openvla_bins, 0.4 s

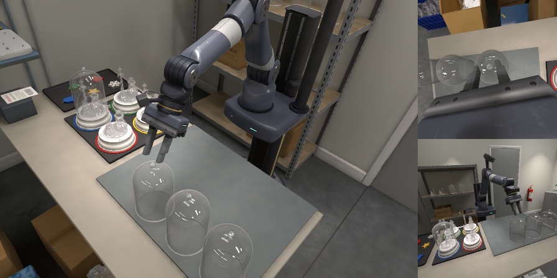R -144 40 758, -35 90 24, -82 -42 38, 36. Base. Camera 763, 8 -75 -65

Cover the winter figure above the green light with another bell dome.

127 130 130 128 128 128 83 128 128 128
